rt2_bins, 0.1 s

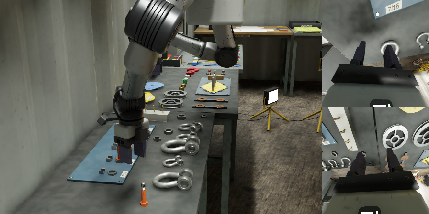R 260 -363 190, 0 0 -100, 0 -100 0, 54. L 223 377 108, -1 0 -100, -52 -86 1, 47. Base. Camera -12 1426 597, 14 -94 -31, -99 -14 -2

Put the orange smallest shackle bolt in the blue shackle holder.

0 128 128 128 128 128 128 108 120 144 126 128 128 127 126 128 128 128
